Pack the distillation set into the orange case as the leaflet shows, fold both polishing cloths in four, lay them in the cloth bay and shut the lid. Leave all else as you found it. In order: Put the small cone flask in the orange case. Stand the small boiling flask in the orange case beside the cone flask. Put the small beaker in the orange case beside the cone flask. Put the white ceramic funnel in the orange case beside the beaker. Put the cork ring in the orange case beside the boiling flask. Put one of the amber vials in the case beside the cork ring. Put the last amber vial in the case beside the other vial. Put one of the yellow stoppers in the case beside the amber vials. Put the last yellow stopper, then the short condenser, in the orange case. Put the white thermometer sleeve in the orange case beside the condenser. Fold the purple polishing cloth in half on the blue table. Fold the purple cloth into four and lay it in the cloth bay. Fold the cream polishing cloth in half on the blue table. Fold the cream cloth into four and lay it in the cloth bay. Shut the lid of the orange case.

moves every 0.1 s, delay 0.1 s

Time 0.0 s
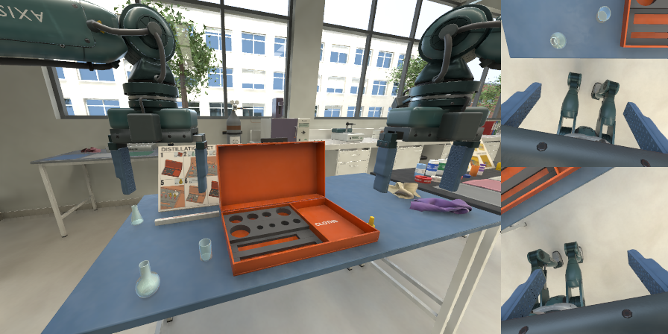C515 R567532316499600500600501506110e606498255 L464533315501600500600499506110e412491262 E497515

hold
E490504
E465515
E432529
E402542
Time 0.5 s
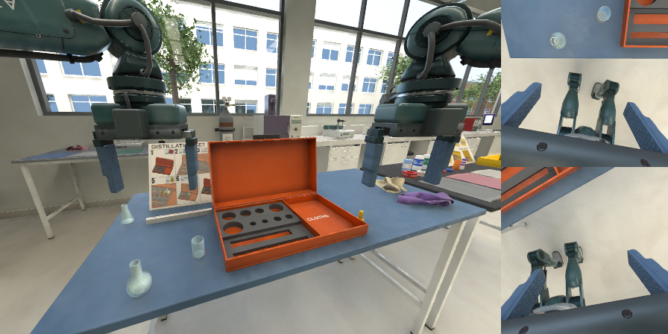C517 R560531320499600500599501514110e603498263 L457532312501600500599499513110e409490255 E493517

E385549
E387549
E407540
E441525
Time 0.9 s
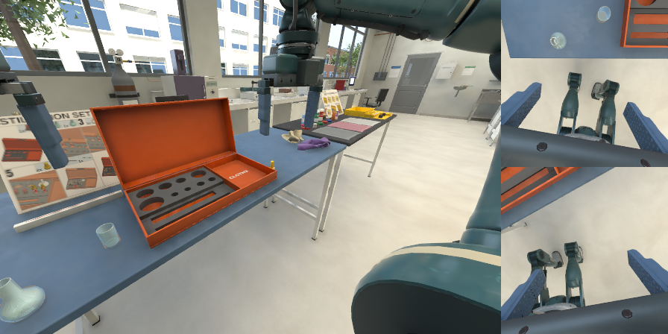C529 R511526338499600500583501556110e575493305 L423527285501600501583499556110e405485212 E467528

hold
hold
hold
hold
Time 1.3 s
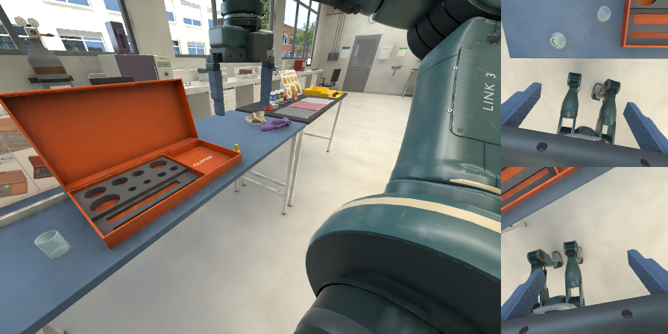C532 R494524338499600500573501568110e563491316 L415526273501600501574499568110e408484198 E458532

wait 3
B505497503
B513491508
B523484513
B532478518
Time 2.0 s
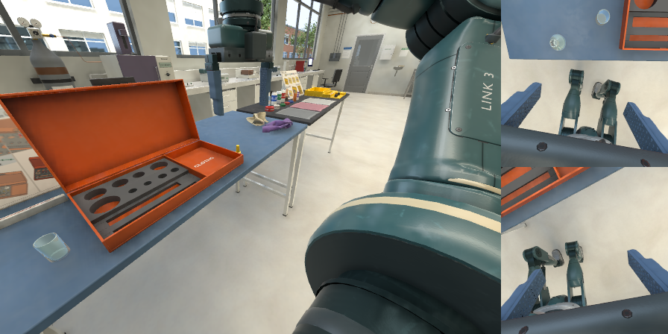C532 R494524338499600500573500568110e563491314 L415526273501600501574499568110e408484198 E458532

B539473522
B544470526
B548468528
B551466530
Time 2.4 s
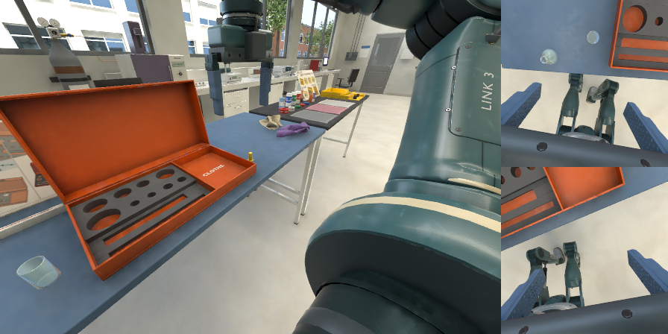C532 R494524338499600500573501568110e564491312 L414526273501600501574499568110e408484196 E458532

B551466529
B548468528
B544470526
B539474523
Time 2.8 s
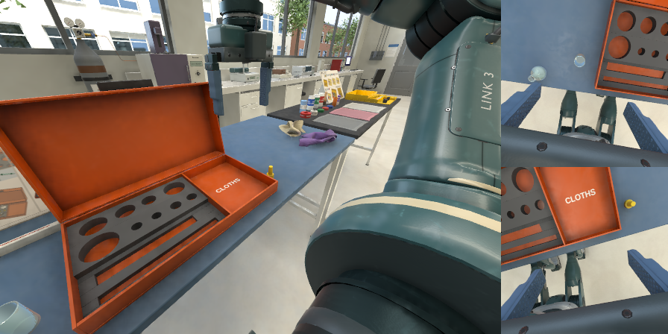C532 R494524338499600500573501568110e564491312 L415526273501600501574499568110e408484196 E458532

B533478519
B524484514
B515490509
hold
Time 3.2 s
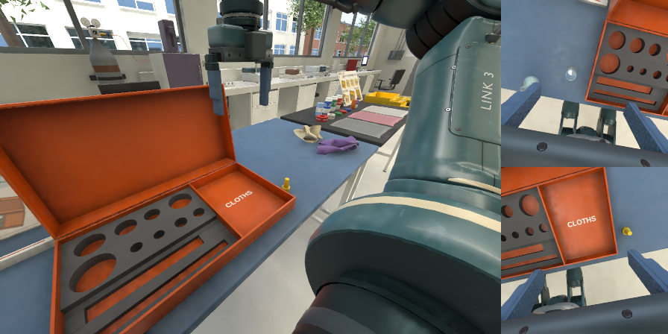C532 R494524338500600500573501568110e563491314 L415526273501600500574499568110e408484197 E458532

hold
hold
hold
hold
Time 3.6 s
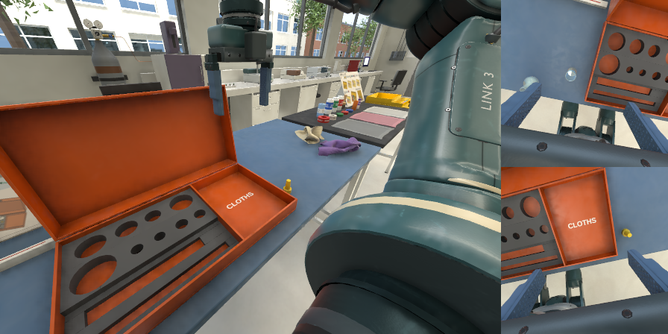C532 R494524338499600500573500568110e562491316 L415526273501600501574499568110e408484198 E458532

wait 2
E503501
E520503
E550506
E584511
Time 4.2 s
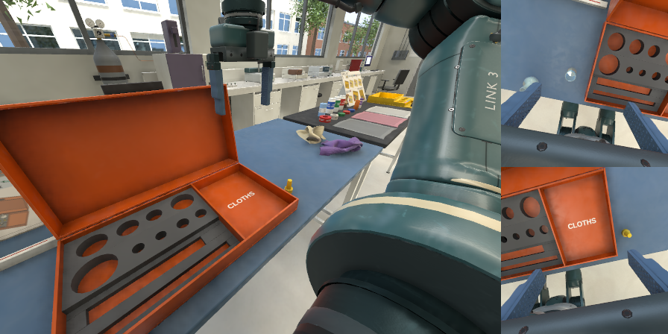C532 R496524338499600500574501567110e564491314 L415526274501600501575499566110e408484200 E459532

E612514
E627516
E625516
E606514
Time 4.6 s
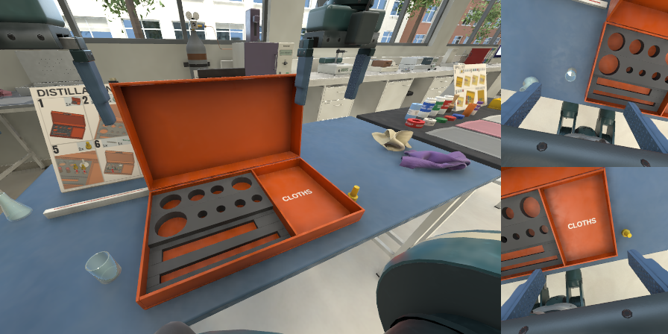C535 R541523330499600500595501532110e594490281 L442524304501600500595499531110e405482238 E482535

E573509
hold
hold
hold
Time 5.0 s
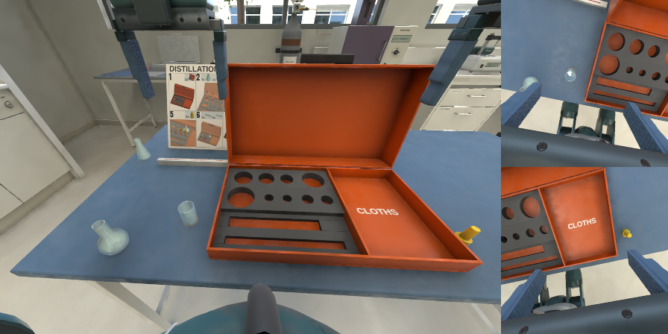C538 R577522308499600500600501495110e608488243 L475523319501600500600499494110e417481272 E504538

hold
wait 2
L499500500
L493502503503502500500
L485504506507503499500e480507498
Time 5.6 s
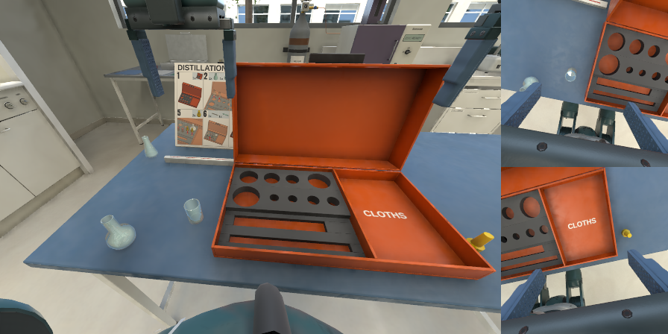C538 R578522306499600500600501493110e609488241 L476523320501600500600499492110e417481274 E505538

L477506509510504498500e469514497
L471508512513506498500e463517494
L469509513514507498500e461521494
L470508513514507498500e461524493
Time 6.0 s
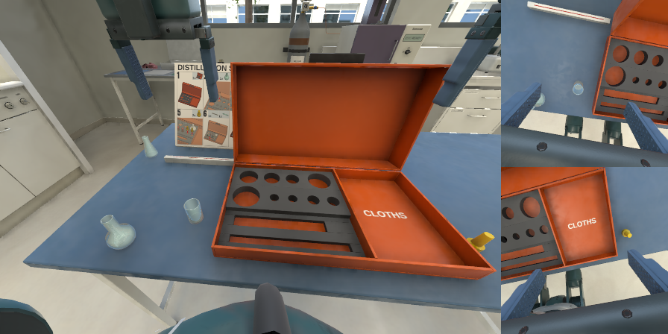C538 R578522306499600500600501493110e609488241 L467526324503599514599499486110e406486272 E505538

L472509515514506498500
L476510518514506498500
L480511521514506497500
L484513525514506496500
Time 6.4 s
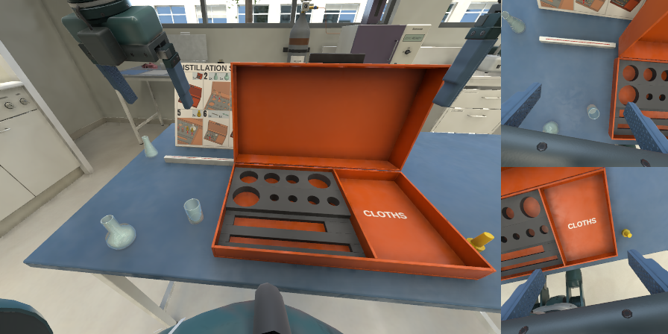C538 R578522306499600500600501493110e609488241 L455529330509594534597500476110e391496268 E505538

L489515529514506495500
L492517532513507495500
L493517532513507495500e487520499
L494516532513506495500
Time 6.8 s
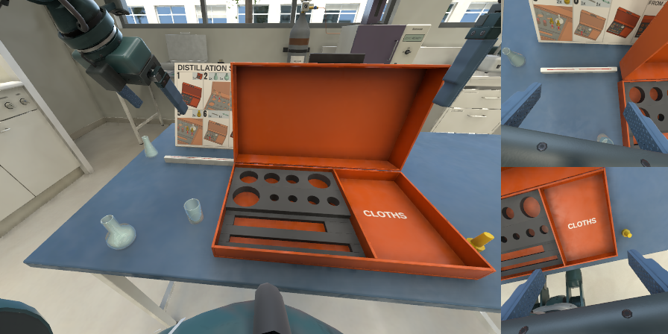C538 R578522306499600500600501493110e609488241 L450535342519584551594499467110e383506268 E505538

L494516532514506495500
L494516531513506495500
L495513525511505495500
L497508517508503497500
